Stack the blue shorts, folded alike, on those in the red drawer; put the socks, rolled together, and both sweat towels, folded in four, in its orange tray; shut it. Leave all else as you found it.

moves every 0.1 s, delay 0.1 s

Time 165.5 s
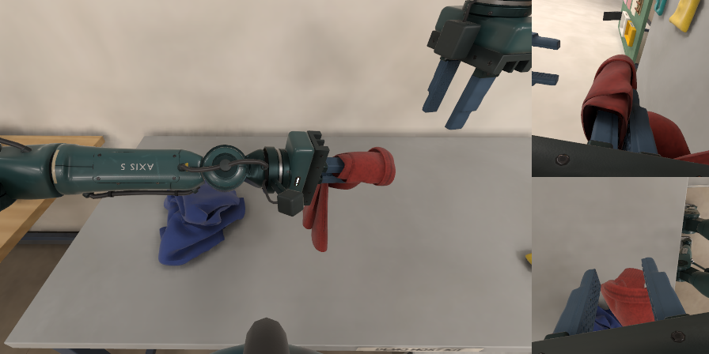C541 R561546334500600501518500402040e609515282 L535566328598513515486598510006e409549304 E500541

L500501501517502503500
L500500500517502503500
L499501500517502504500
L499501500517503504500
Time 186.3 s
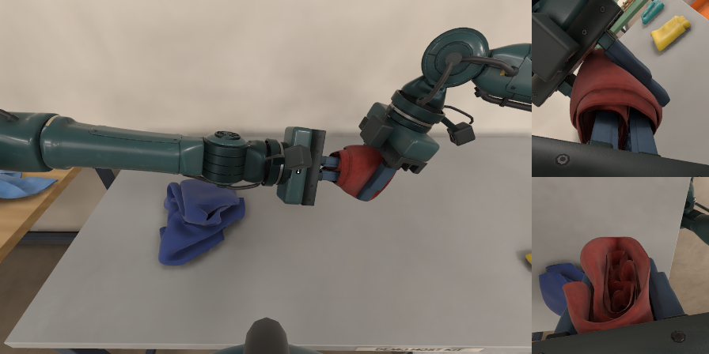C541 R535577329468595496515500401039e612529285 L534567329596522514488586450006e410538305 E500541

hold
R500500501500500500497
hold
R500500501500500500497
hold
R500500501500501500497
hold
R500499501500500500497 L500499498500501500510
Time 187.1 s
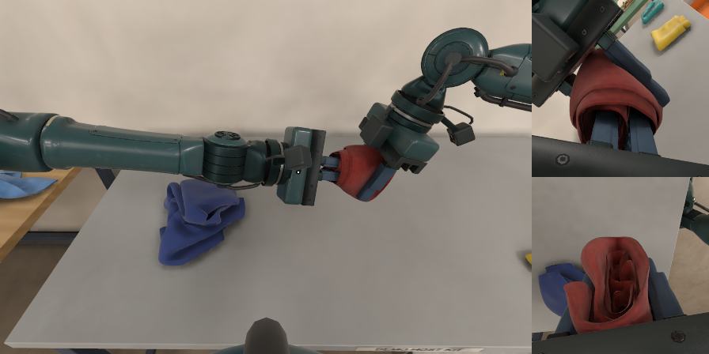C541 R535577329468594495514500401038e612529285 L534567329596522515488586450006e410538305 E500541

L500499498500501500506
hold
R500500501
hold
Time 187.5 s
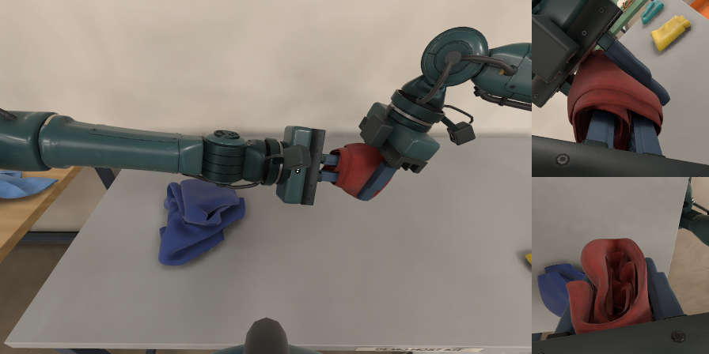C541 R535577328468595495515499401038e611529285 L534567329596522514487586451011e410538305 E500541

hold
R502500501
R504501502
R506501502501500500497
R506501502501500500497
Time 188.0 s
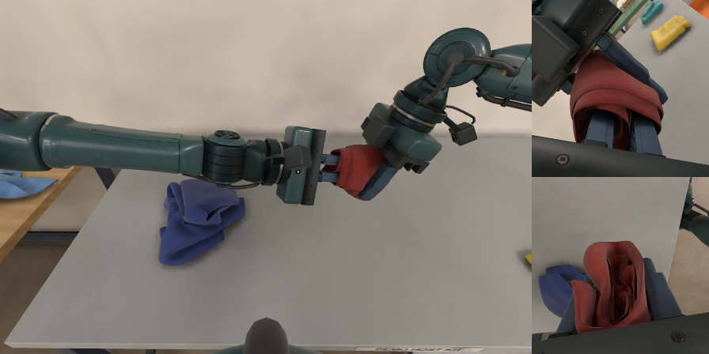C541 R537577329468595495515500401036e612530284 L534567329597522514487586451012e410538305 E500541

R505501501500501500497
R505502501500501500497
R506502501500500500497
R506501501500500500497
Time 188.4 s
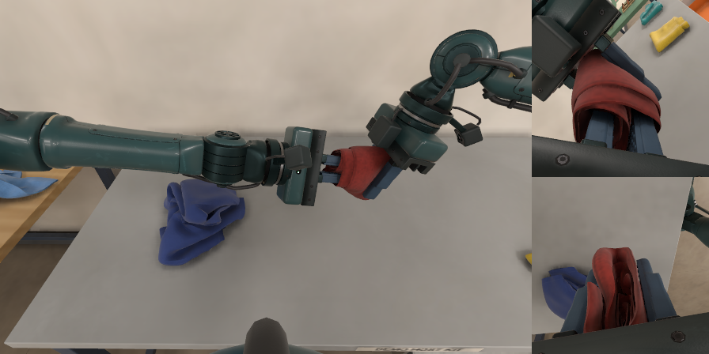C541 R539577329468595496514500401030e613530283 L534567328597522514487586450012e410538305 E500541

R506501501500500500497
R505501500500500500497
R503501500500500500497
R501501500500500500497
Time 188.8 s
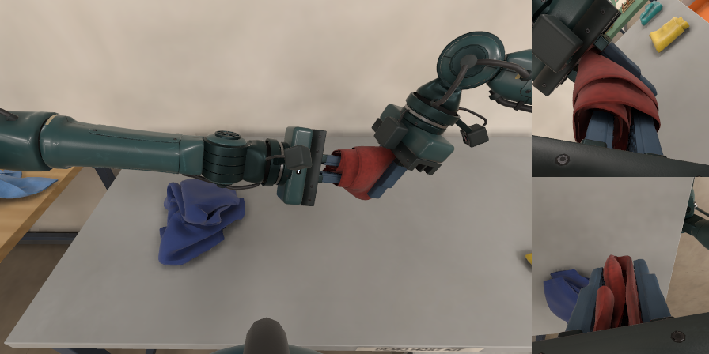C541 R541578330468595496514500401025e614531282 L534567328597522514487586450012e410538305 E500541

R500500500500500500497
R500500500500500500497
R500500500500500500497
R500500500500500500497
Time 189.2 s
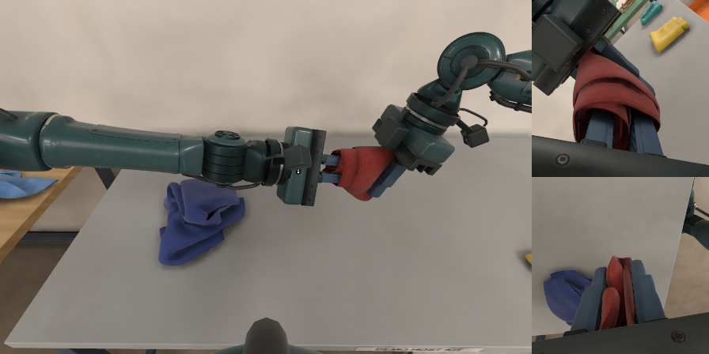C541 R541578330468595496514501401019e614531282 L534567328597522514487586450012e410538305 E500541

R500500500500500500497
R497499500500500500497
R493498499500500500497
R491498499500500500497
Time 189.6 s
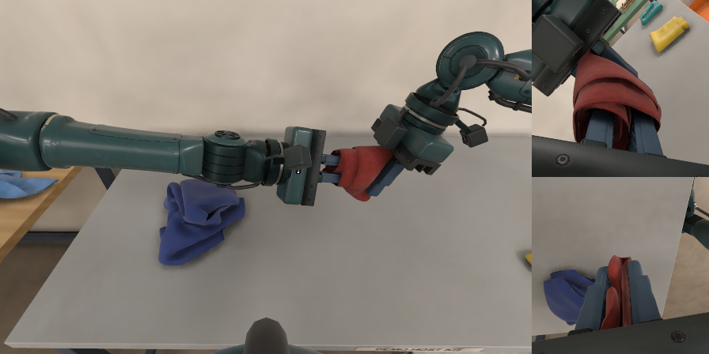C541 R540578330468595496514500401015e614531282 L534567329597522514487586450012e410538305 E500541

R490498498500500500497
R493498499500499500497
R496499499500499500497
R497499499500500500497
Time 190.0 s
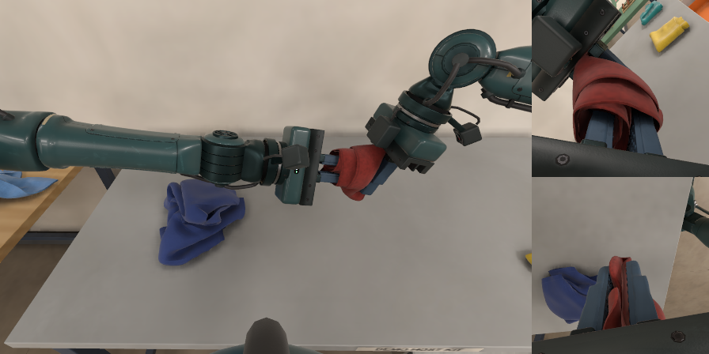C541 R538577329468595496514500401012e613530284 L533567328597522514487586450012e410538305 E500541

R497499499500500500497
R497499499500500501497
R497500499500500501494
R498500499500499500494
R497499499500499500495
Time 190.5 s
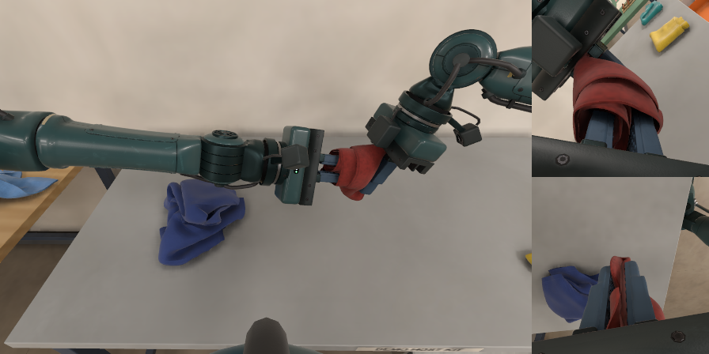C541 R538577329467594496514500401010e613531283 L533567329597522514487586450012e410538305 E500541

R497499499500500500495 L503501500
R497499499500500500495e499494500
Re498495501
hold
